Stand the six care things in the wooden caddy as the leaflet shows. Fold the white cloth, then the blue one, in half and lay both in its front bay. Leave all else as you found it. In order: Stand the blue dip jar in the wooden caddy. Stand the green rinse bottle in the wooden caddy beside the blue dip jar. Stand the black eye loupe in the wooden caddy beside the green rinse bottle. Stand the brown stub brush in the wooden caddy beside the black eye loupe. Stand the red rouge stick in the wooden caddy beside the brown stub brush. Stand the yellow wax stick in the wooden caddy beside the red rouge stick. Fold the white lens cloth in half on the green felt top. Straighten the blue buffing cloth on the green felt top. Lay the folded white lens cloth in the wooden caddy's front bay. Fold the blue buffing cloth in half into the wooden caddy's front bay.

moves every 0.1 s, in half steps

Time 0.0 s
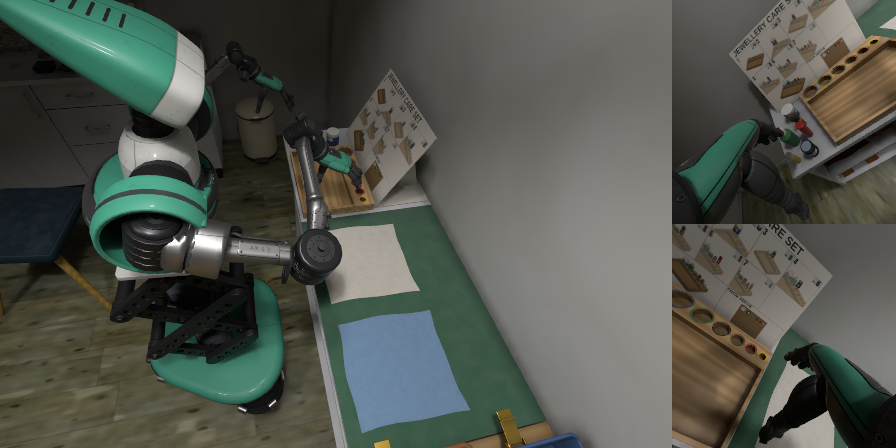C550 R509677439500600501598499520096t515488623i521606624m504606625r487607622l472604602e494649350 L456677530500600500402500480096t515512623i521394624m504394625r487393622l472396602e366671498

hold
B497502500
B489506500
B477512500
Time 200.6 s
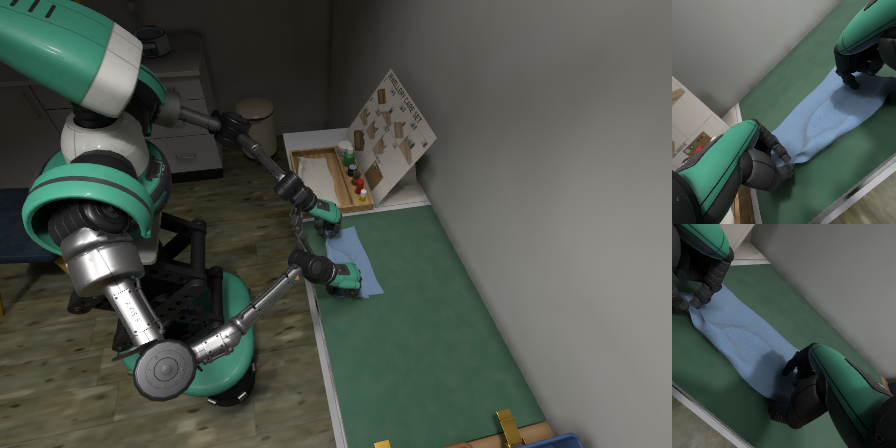C550 R514712370501600500594499534028t515517624i515576625m507544574r490540566l478539559e433659298 L504711414501600500400501494000t515461623i517447624m506455562r490457556l478458551e428667482

Rt501501500
L500500500
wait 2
R497506500
hold
R493504500
R487504498i500500501
R481504496t502500501
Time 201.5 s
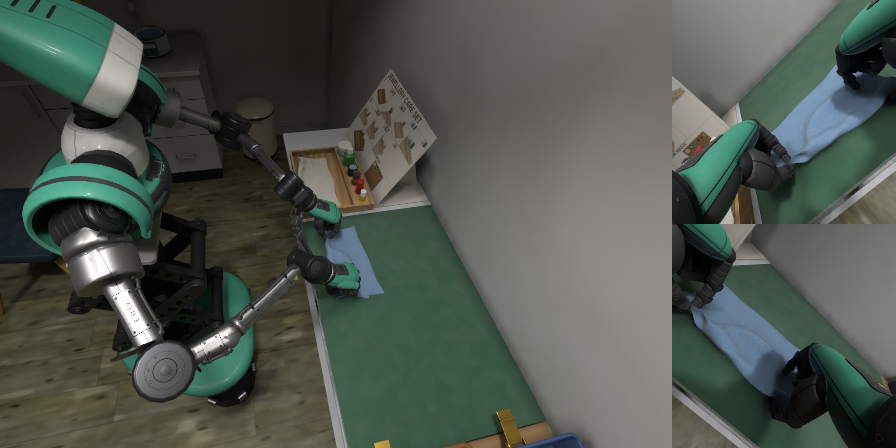C550 R513712370502600501594498534026t515519624i515577625m507544574r490540566l478539559e432658297 L504711414501600500400501494000t515461623i517447624m506455562r490457556l478458551e428667482

R479504495
R478504496499500502500t501498501
R479504495i501497500
R482504497t500495500i501497499
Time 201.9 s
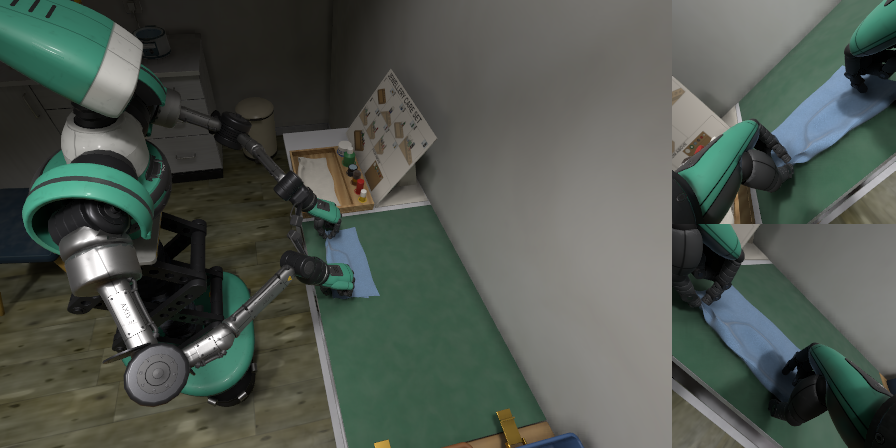C550 R509712369501600500594499534026t516520625i515578626m507544574r490540566l478539559e430657295 L504711414501600500400501494000t515461623i517447624m506455562r490457556l478458551e428667482

Ri501496499
Rt499495500
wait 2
R500504500t499504500i500494500
R502504501t499511500i499489500
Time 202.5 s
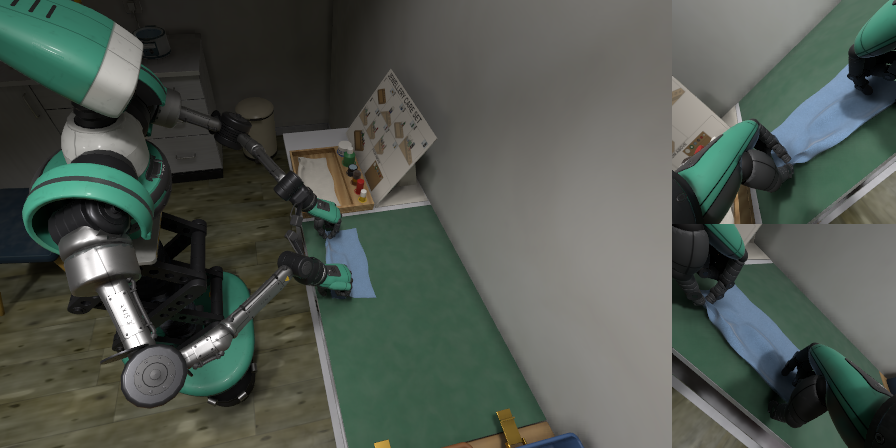C550 R508712369501600500594499534026t516518624i515575625m507544574r490540566l478539559e430656294 L504711414501600500400501494000t515461623i517447624m506455562r490457556l478458551e428667482

R503504502t499512500i499488500
R506504502t499513500i500489500
R508504503t500506500
R508504503t501505500
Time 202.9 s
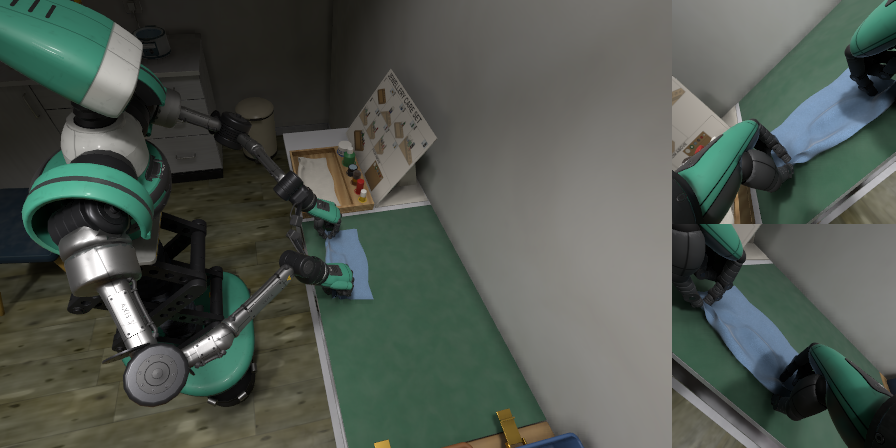C550 R510712369501600500594499534010t515529625i515564626m507544574r490540566l478539559e430657295 L504711414501600500400501494000t515461623i517447624m506455562r490457556l478458551e428667482

R508504503t501513496i502485496m500500498r500500499l501500499
R508504503t503525491i504476491m500500497r500500497l501500497
R508504503t502522492i504479492
R507500505501500498500t501509497i502491497m500500497r500500497
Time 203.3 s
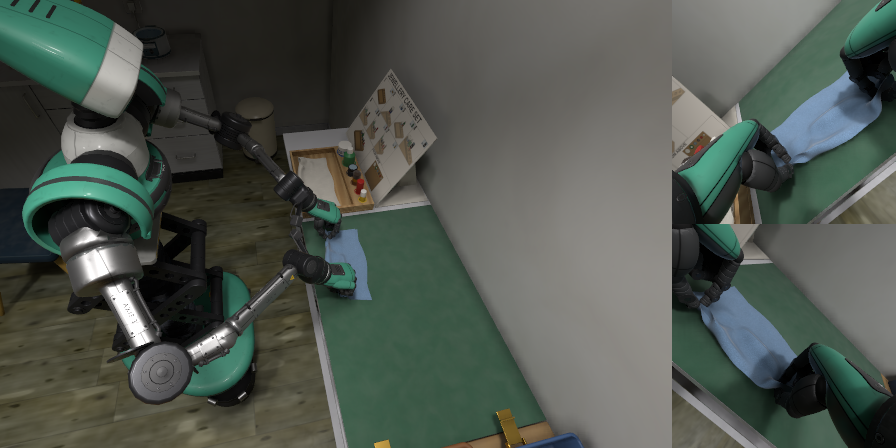C550 R511713370501600500594499534000t516538623i517553623m507544572r490540564l479539557e431658296 L504711414501600500400501494000t515461623i517447624m506455562r490457556l478458551e428667482

R505500503t501505499i501496499m500500497r500500497l501500498
R507502505t500503499i500498499m500500497l501501498
Rt499502500i499499500m500500497r500500497l500501498
Rt499500500i499500500m500500497l500501498
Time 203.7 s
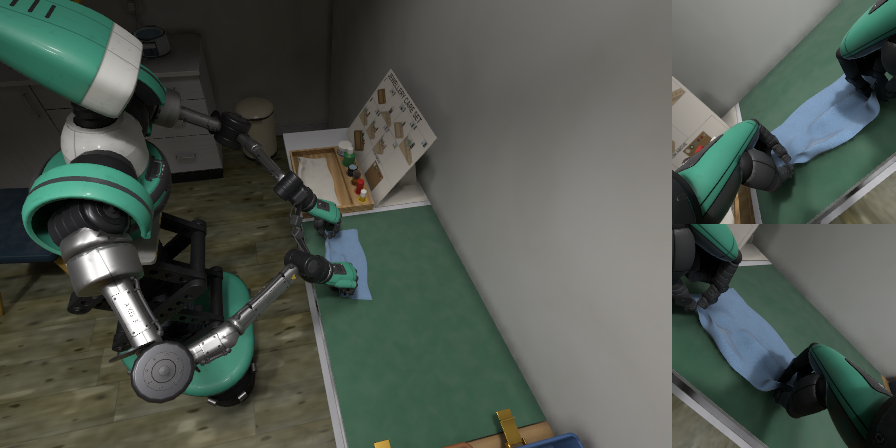C550 R512713371501600501594498534000t516537623i517553624m507544568r490540561l479540555e432659297 L504711414501600500400501494000t515461623i517447624m506455562r490457556l478458551e428667482

R503502500t500499501i500501501r500501498
Ri500502501m500500501r500501500l500500501
Rr500501502
Rm500499503l500499503
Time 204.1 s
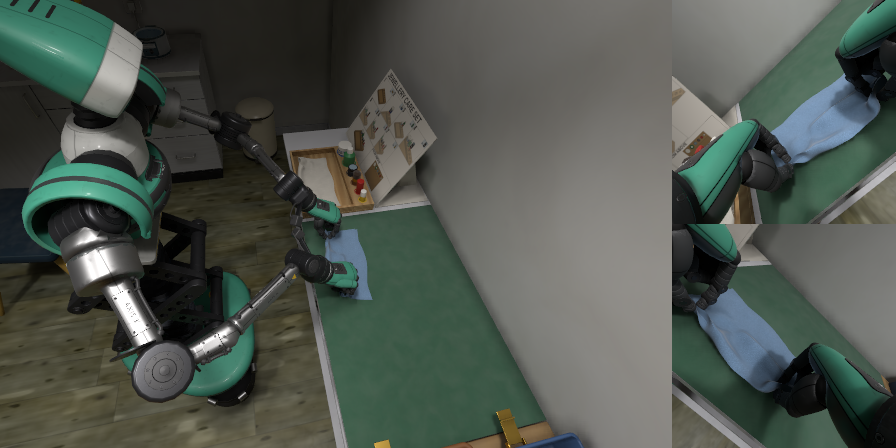C550 R512713371502600501594498534000t516536624i517554625m507544568r490541560l479540555e432659297 L504711414501600500400501494000t515461623i517447624m506455562r490457556l478458551e428667482

Rt500501500i499500500m500499503r500500503
Rt500505499i500496499m500500502r500500501
R500502500t500510497i501491497m500501498r500500498l500501498
Rt501511496i502490496m500500497l501501498
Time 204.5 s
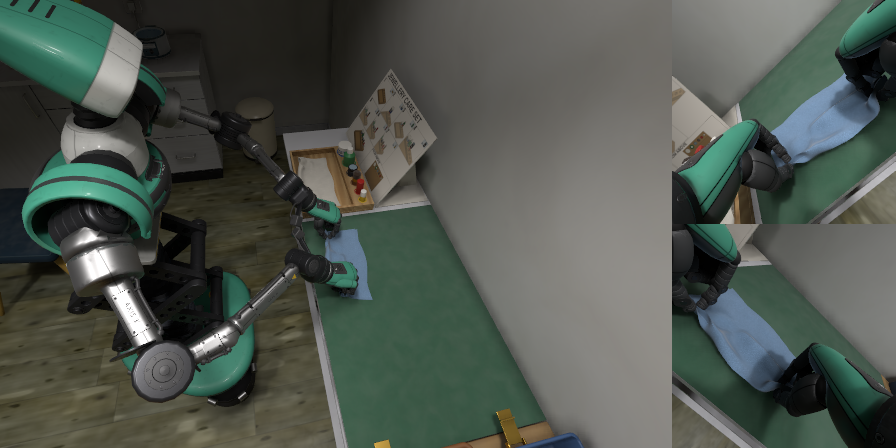C550 R512712371501600501594498534000t515537624i517553624m507544569r490541561l478540555e432659297 L504711414501600500400501494000t515461623i517447624m506455562r490457556l478458551e428667482

Rt501512496i502490496m500500497r500500497l501501498
Rm500500497r500501497l501501498
Rm500500497
Rm500500497r500501497l500500498
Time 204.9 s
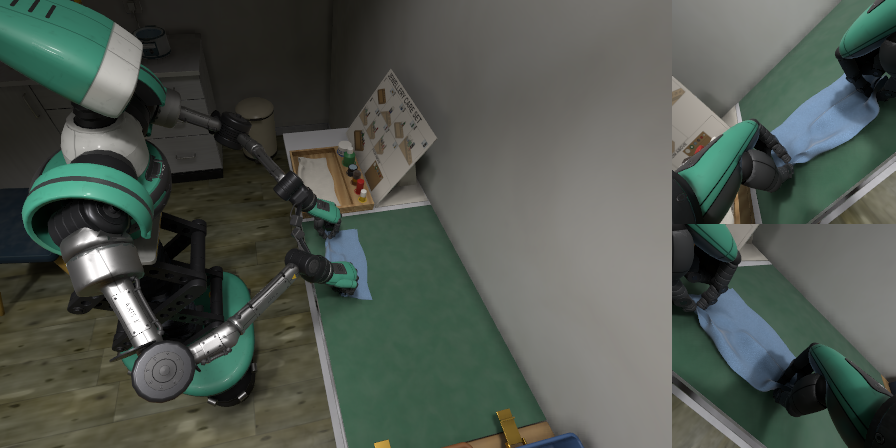C550 R512713371501600501594498534000t516537624i517552624m507544565r490542558l479541553e432659297 L504711414501600500400501494000t515461623i517447624m506455562r490457556l478458551e428667482

Rm500500497l500500498
Rm500501498
Rr499501499l500501499
hold
R500500500
R502498501 L500498500
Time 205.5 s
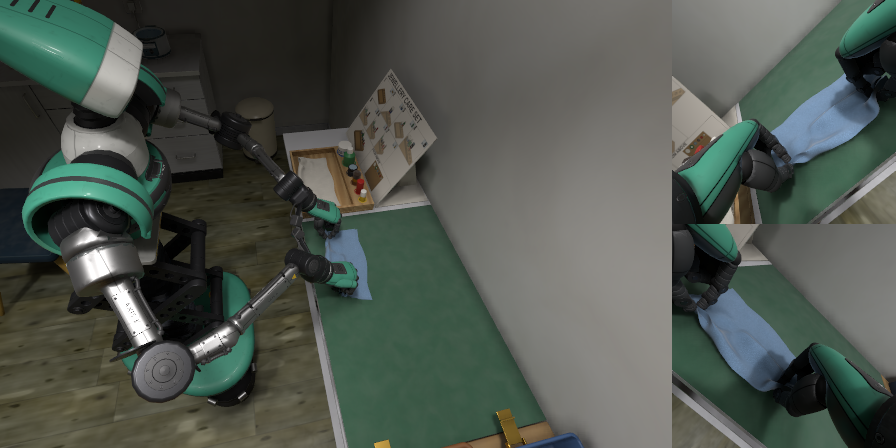C550 R512712371501600501594499534000t516537624i517552624m507545563r490543556l478542551e432659297 L504711414501600500400501494000t515461623i517447624m506455562r490457556l478458551e428667482

R502496501 L501494498
R500492503 L501492498
R499486502 L500488497
R499476502 L500480497
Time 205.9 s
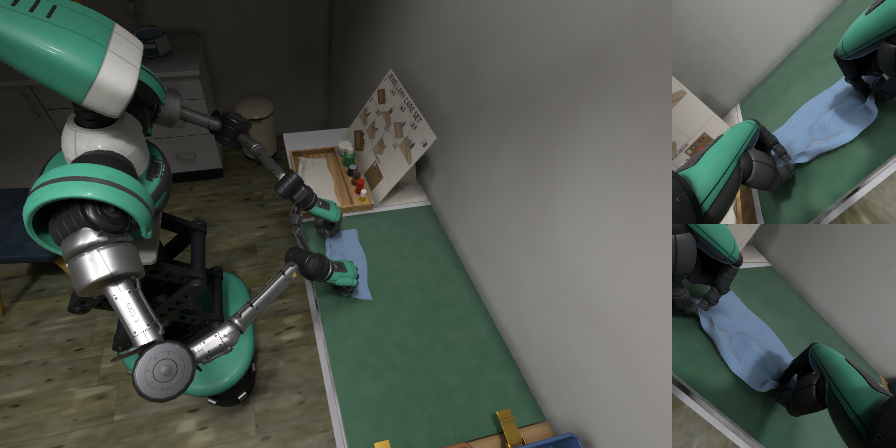C550 R512711371501600501594498534000t516537624i517552624m507545563r490543556l478542551e432658297 L504709414501600500400501494000t515461623i517447624m506455562r490457556l478458551e429667482

R499468502 L500472497
R499462502 L498466499
R499460502 L497464500
R500460500 L500464500
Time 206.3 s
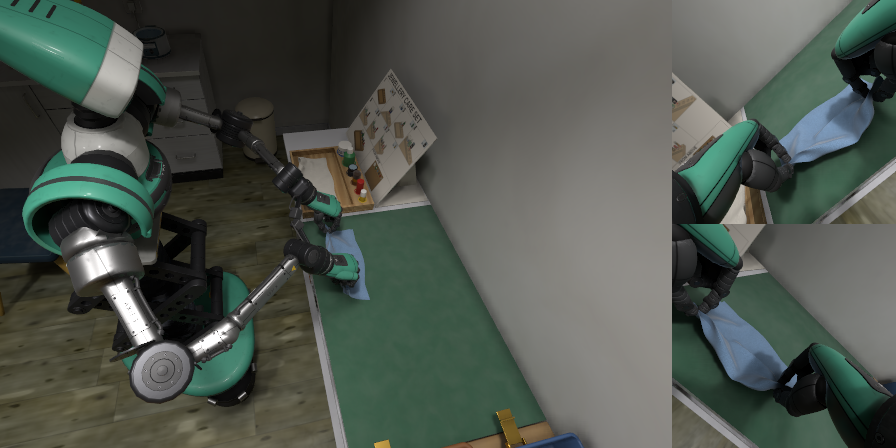C550 R512703371502600501594498534000t516537624i517552624m507545563r490543556l478542551e433656296 L504703414501600500400501494000t515461623i517447624m506455562r490457556l478458551e430665482

R500468500 L500474500
L500486500
hold
hold
hold
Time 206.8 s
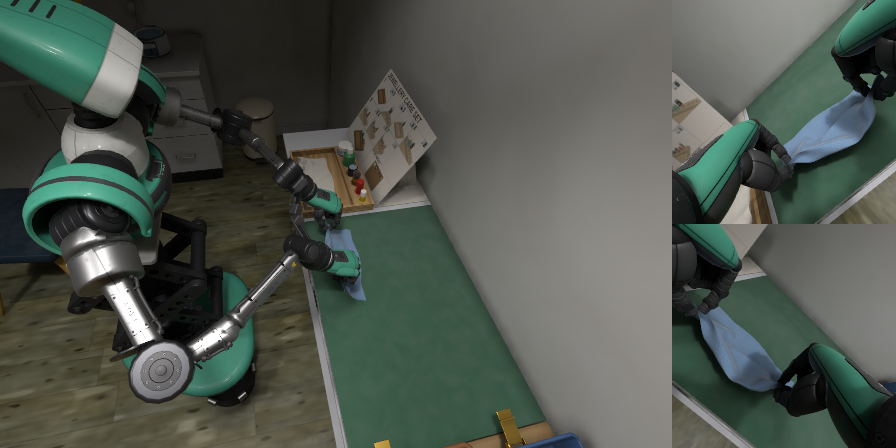C550 R512700371501600501594498534000t516537624i517552624m507545563r490543556l478542551e433655296 L504700414501600500400501494000t515461623i517447624m506455562r490457556l478458551e430664482

R503476502 L500476503
R505452503 L503452507e511478505
R508424506500498500500 L505424511501498498500e517466507
R510412507 L505414513e518462506
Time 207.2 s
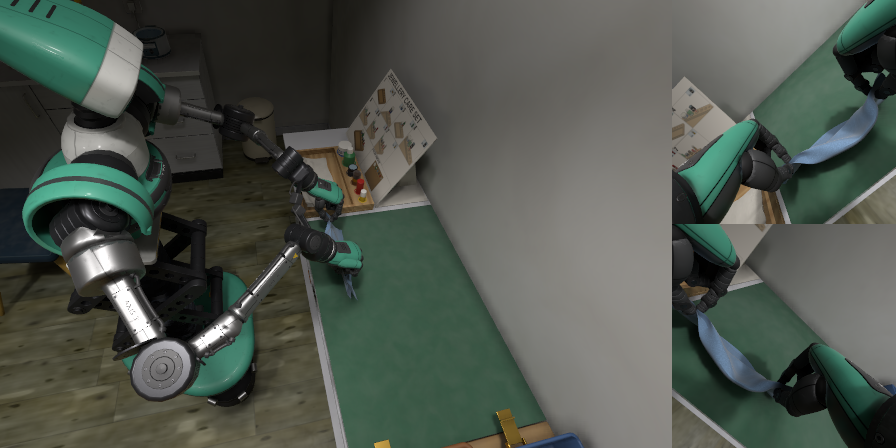C550 R513690372502600501594498535000t516537624i517552624m507545563r490543556l478542551e435654297 L505690415502600500400502493000t515461623i517447624m506455562r490457556l478458551e432661483

R513402517 L506406522500498500500e516462509
R512406528500498500500 L507408535e511462515
R511422550 L508426557500498500500e501470533
R510442571 L509446577
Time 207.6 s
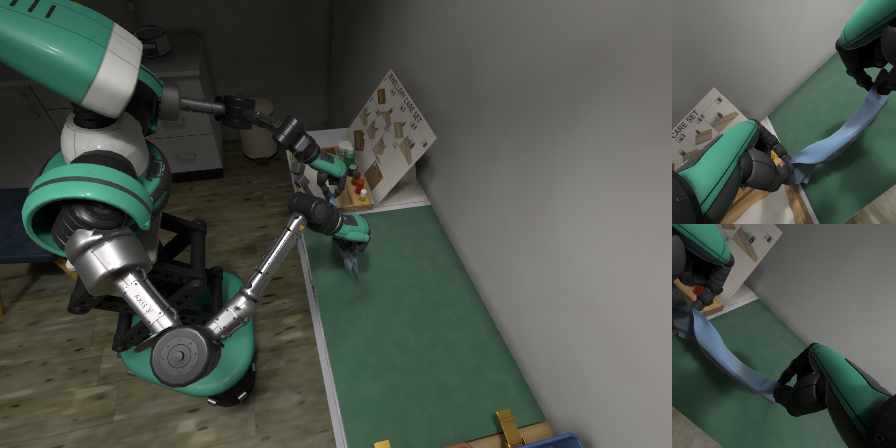C550 R516673379501600501593498536000t516537624i517552624m507545563r490543556l478542551e443652302 L506673423502600500400502492000t514461623i517447624m506455562r490457556l478458551e434653486

R509468590 L509472595
R508486599 L509488600
R507498603 L507500601
R506502602 L505502600
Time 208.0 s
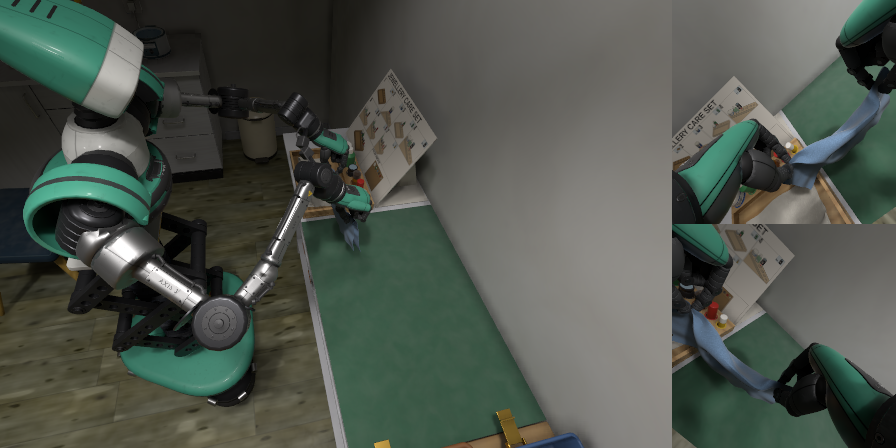C550 R517670399501600500593499536000t516537624i517552624m507545563r490543556l478542551e454654318 L508671443502600500400502492000t514461623i517447624m506455562r490457556l478458551e428653498

R506502602e538498581 L505502600
R506502602 L507502601
R507500601 L507502601
R505504600 L507504601e460488545
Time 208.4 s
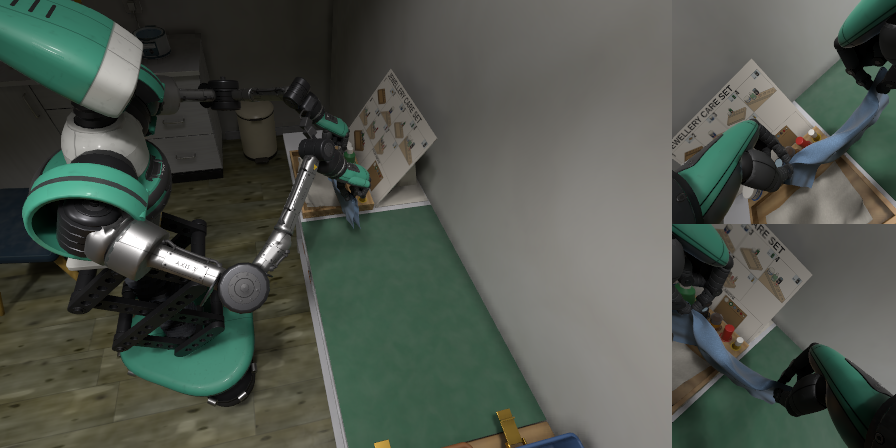C550 R518670419501600500593499536000t516537624i517552624m507545563r490543556l478542551e461654335 L509671464502600500400502492000t514461623i517447624m506455562r490457556l478458551e420653508

R505502600 L507502601
R506502602 L507500601
R506502602 L507502601
R506502602 L507502601
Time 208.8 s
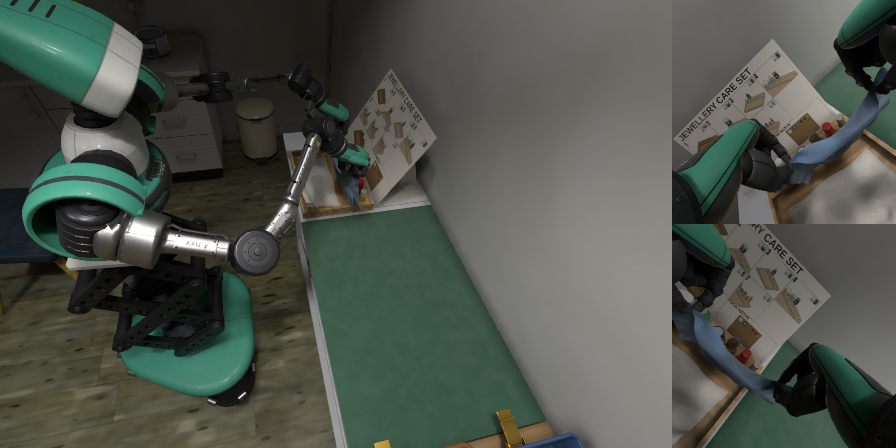C550 R519671440501600500593499536000t516537624i517552624m507545563r490543556l478542551e463651353 L510672484502600500400502492000t514461623i517447624m506455562r490457556l478458551e412650515

R505502600 L506502598
R507500593 L504502594
R506502578 L504502577
R504502557e494478550 L504500557
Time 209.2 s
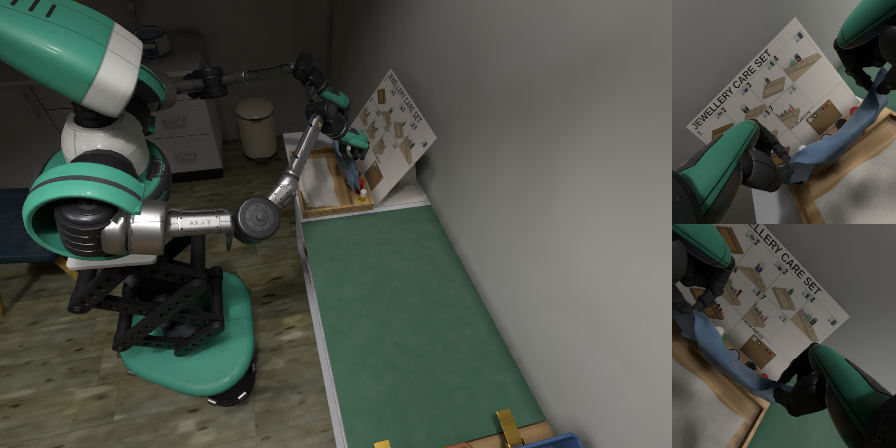C550 R520671457501600499593499536000t516537624i517552624m507545563r490543556l478542551e462646371 L511672501502600500400502492000t514461623i517447624m506455562r490457556l478458551e407649519

R501500530503500500500 L502500528
R501500508
hold
hold
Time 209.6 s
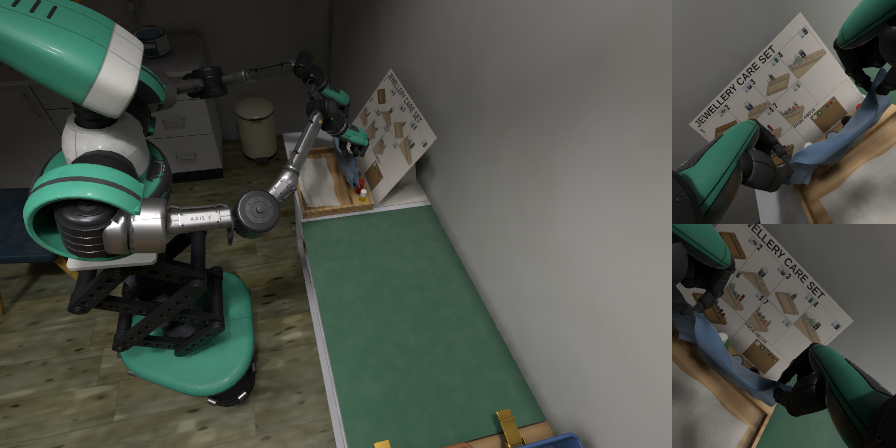C550 R520671460501600500593499536000t516537624i517552624m507545563r490543556l478542551e462645374 L511672504502600500400502491000t514461623i517447624m506455562r490457556l478458551e407649520

hold
hold
hold
L500498500
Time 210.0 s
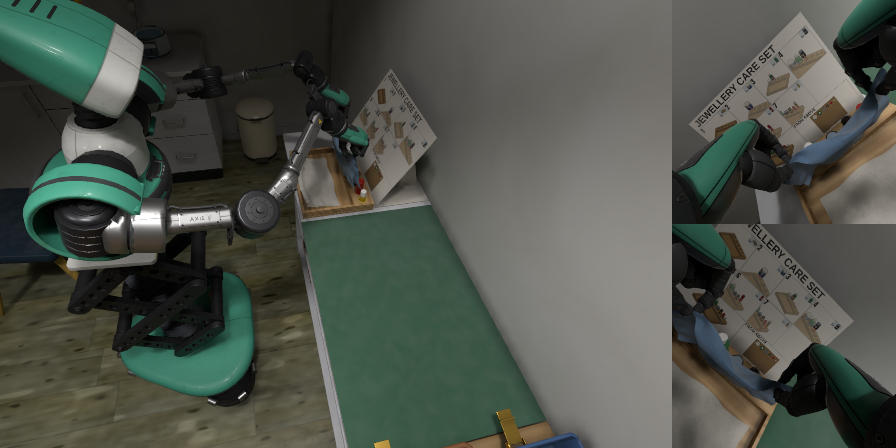C550 R520671460501600500593499536000t516537624i517552624m507545563r490543556l478542551e462645374 L511672504502600500400502491000t514461623i517447624m506455562r490457556l478458551e407649520

hold
hold
hold
hold
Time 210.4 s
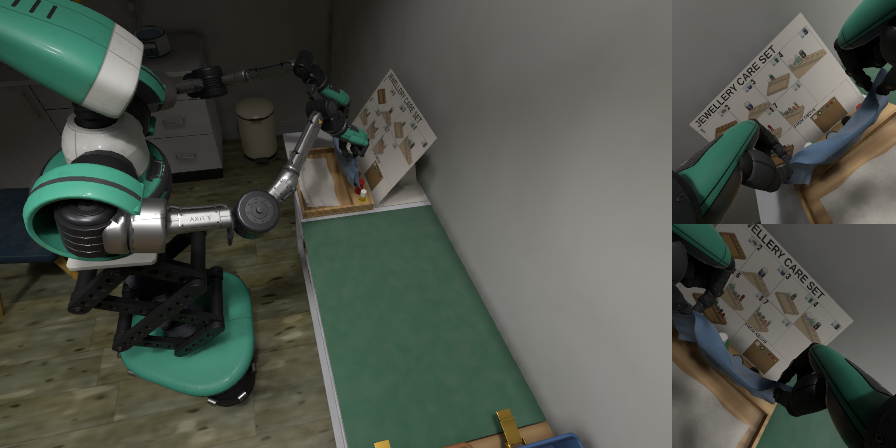C550 R520671460501600500593499536000t516537624i517552624m507545563r490543556l478542551e462645374 L511672504502600500400502491000t514461623i517447624m506455562r490457556l478458551e407649520

hold
R499520502 L497520500
R495540504 L495542504
R494558505 L494558505e484512506
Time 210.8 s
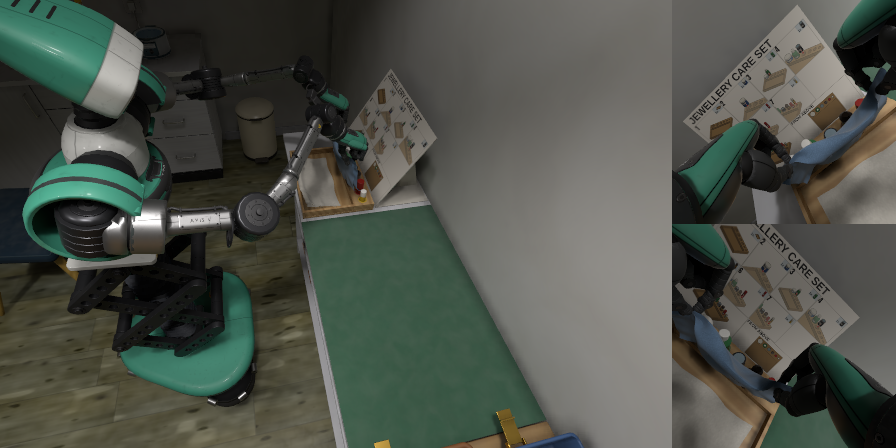C550 R520676460501600500593499536000t516537624i517552624m507545563r490543556l478542551e461647374 L510677504502600500400502491000t514461623i517447624m506455562r490457556l478458551e406650520

R489558505 L491558506
R476556500 L476556500
R459550495 L460552494
R447546492 L448544490
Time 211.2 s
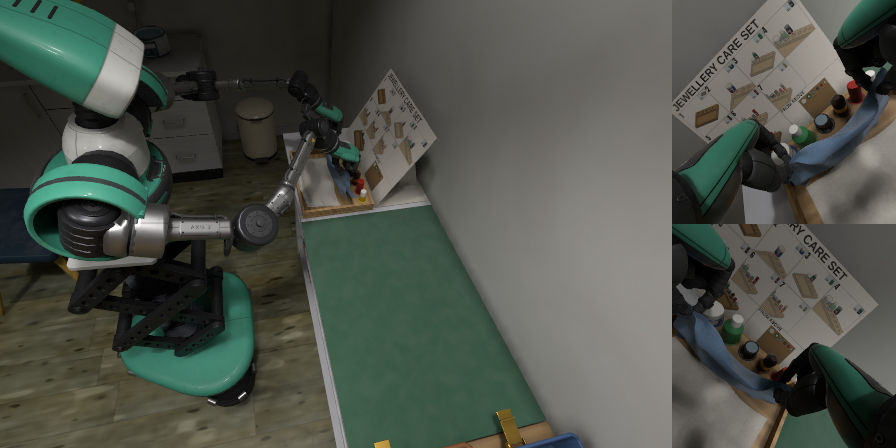C550 R514687460502600501593498536000t516537624i517552624m507545563r490543556l478542551e460653372 L505688504502600500400502491000t514461623i517447624m506455562r490457556l478458551e400653522

R442540488 L444540489499500502500
R445538488 L445538490
R449536488 L448536490
R451536490e492522477 L451536490
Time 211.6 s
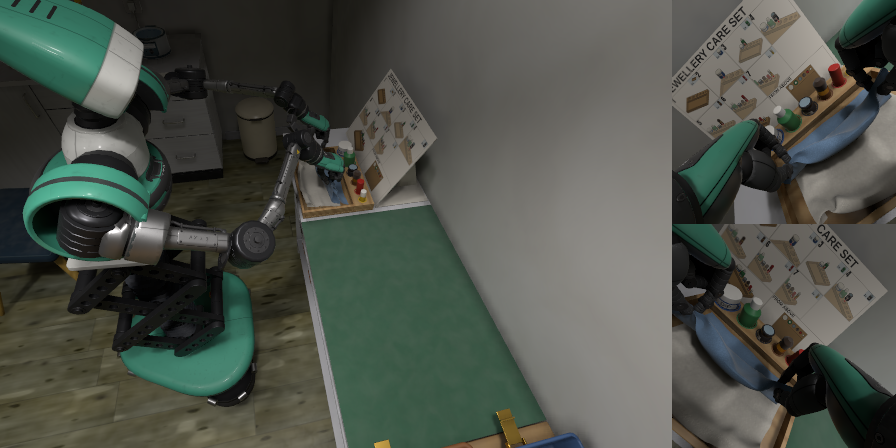C550 R504695458502600501593498536000t516537624i517552624m507545563r490543556l478542551e458661366 L494696502502600500400502491000t514461623i517447624m506455562r490457556l478458551e390653526

R449536488 L449536488
R448538490 L451538490
R451540490 L452540488
R460540491 L460540491
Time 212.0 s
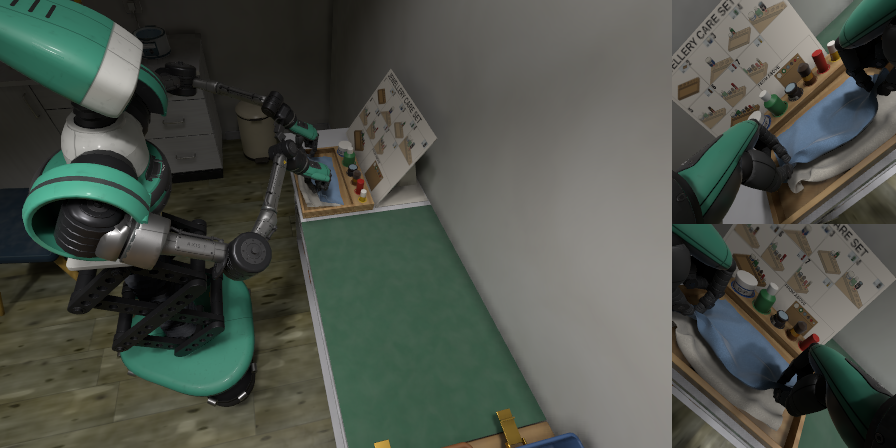C550 R494703455502600501593498536000t516537624i517552624m507545563r490543556l478542551e456666362 L485704500502600500400502492000t514461623i517447624m506455562r490457556l478458551e381651528

R470538493 L470538493
R485526497 L485524497
L494510498
R500500500
hold
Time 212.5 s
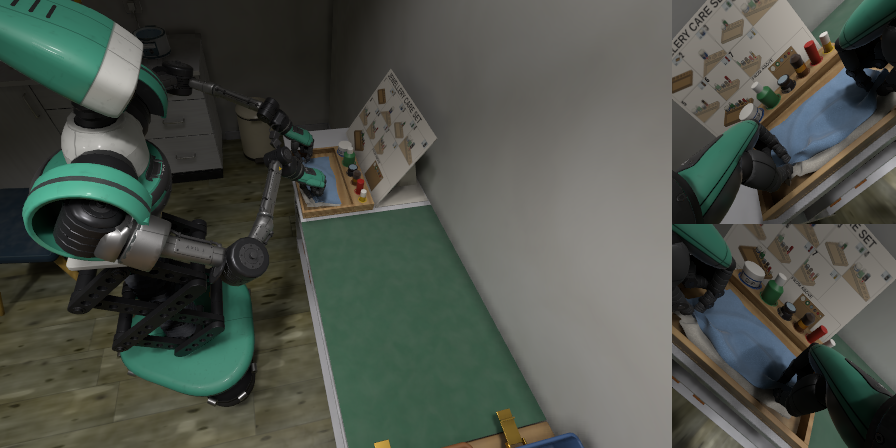C550 R491707455502600501593498536000t516537624i517552624m507545563r490543556l478542551e454669360 L482708499502600500400502492000t514461623i517447624m506455562r490457556l478458551e378651529

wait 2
R500496500t501508497i501494497 L500498500t503492497i501507497m500500501
Rt500498499i499505500m500499505r500500503l500500502 L500496500t502503500i499496500m500500504r500502504l501501503
R500494500t499486500i498517501m499499509r501497505l501498504 L500494500t501515501i498483501m500501508r500504505l501503505
R500494500t499482501i498521501m499499506r500498505l501497507 L500492500t501519501i498479501r500502505l500502504
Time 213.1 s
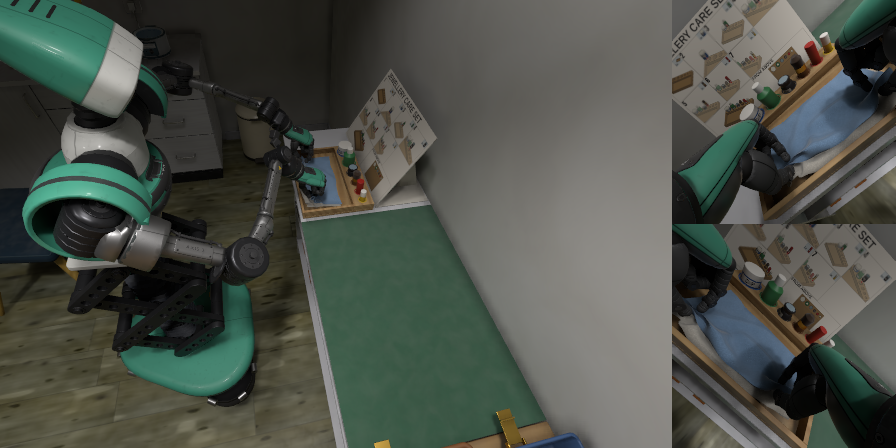C550 R491707455502600501593498536006t515531623i516562625m506544569r490541560l479541554e454669360 L482707499502600500400502492006t515468624i516439625m506456568r490460560l479461555e378651529

R500482500t499484501l501498506 L500482500t500517501i498482501l500501503
R500468500m500500502r500500502 L500466500t500509500m500500502r500500502
R500442500r500500502l500500502 L500438500t500503500m500500502r500500502l501500502
R498420499r500500502e520468507 L497414500m500501503r500500502
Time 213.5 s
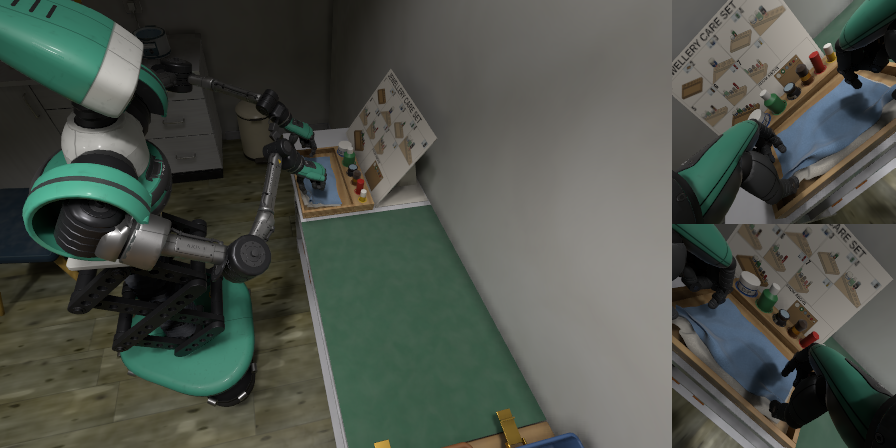C550 R491699455502600501593498536025t515519624i515574625m506544572r490541563l479539559e455667361 L482699499502600500400502492025t515481624i515425625m506456572r490460563l478461557e378649529

R498398499m500500502r500500502 L497396500m500500502r500500502l501500502
R495394497m500500502r500500502 L492394501m500500502r500500502
R473408483499500502500r500500502 L466410503r500500502l500500502
R452432471498502503500e515474486 L440434504500502503500
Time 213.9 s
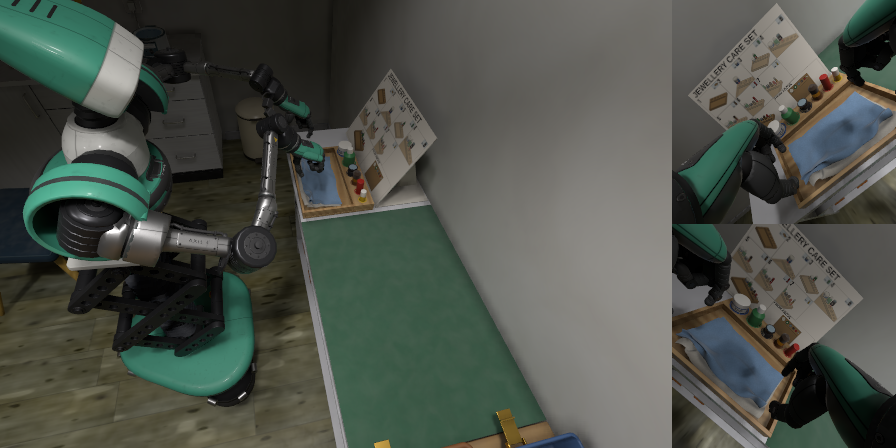C550 R488680453501600501593499536025t515519624i515575625m506543574r490540565l479539559e459660362 L478680499502600500400502491025t515481624i515425625m506457574r490460565l479461559e376642531

R444462468e516474474 L432464503499502504500
R452486471e514474473 L443486501499502504500
R473500483e508486481 L467500501
R490502493
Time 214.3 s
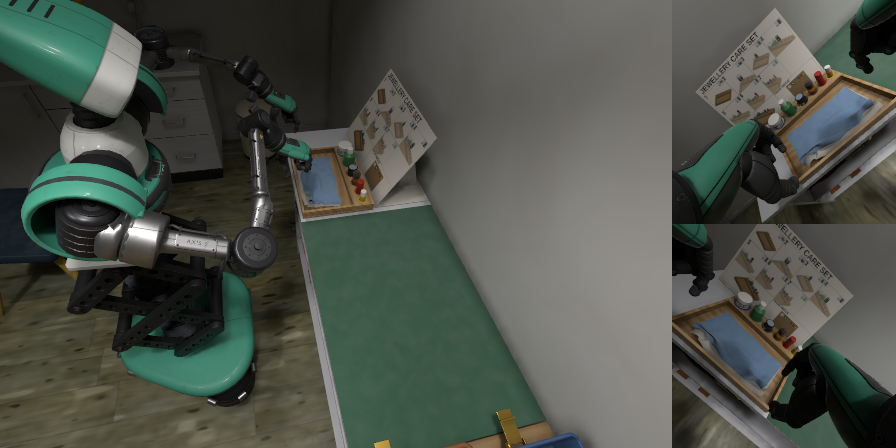C550 R480676448501600500594499535025t515519624i515575625m506543574r490540566l479539559e461656357 L468676500500600500400500493025t515481624i515425625m506457574r490460566l478461560e366631533

hold
L500500500
R500500500
hold
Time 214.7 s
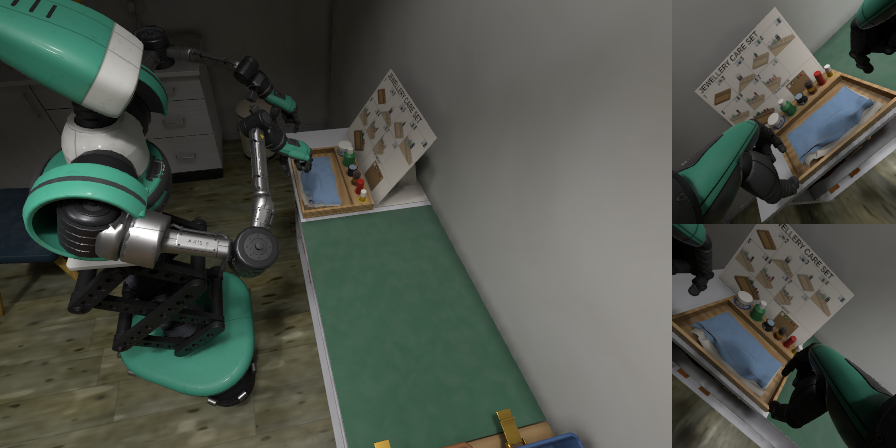C550 R480676448501600500594500535025t515519624i515575625m506543574r490541566l479539559e462656357 L468676500500600500400500493025t515481624i515425625m506457574r490460566l478461560e366630533

hold
hold
hold
hold
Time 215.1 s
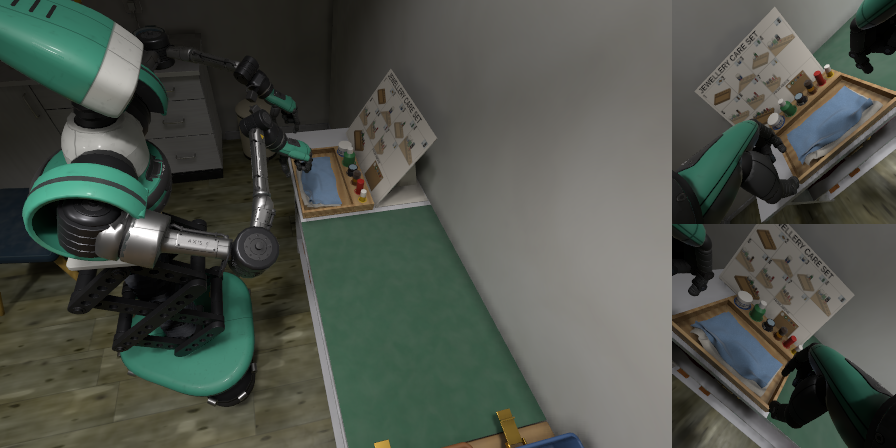C550 R480677448500600500594500535025t515519624i515575625m506543574r490541566l479539559e462656357 L468676500500600500400500493025t515481624i515425625m506457574r490460566l478461560e366630533

hold
hold
hold
hold
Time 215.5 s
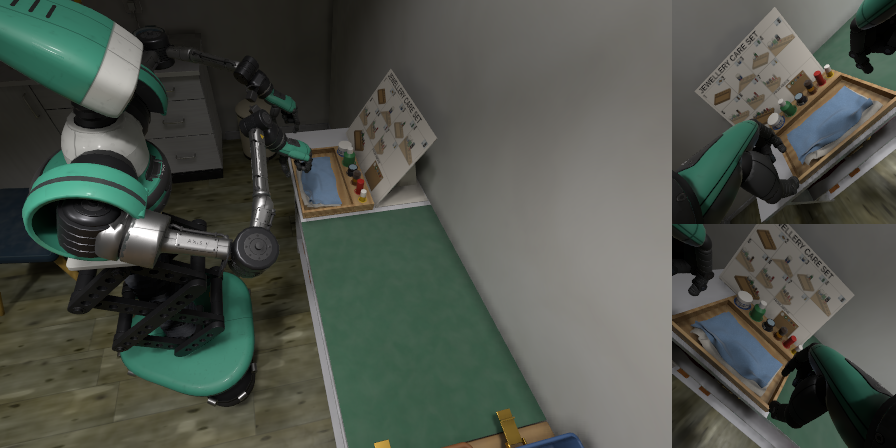C550 R480676448500600500594500535025t515519624i515575625m506543574r490541566l479539559e462656357 L468676500500600500400500493025t515481624i515425625m506457574r490460566l478461560e366630533

done
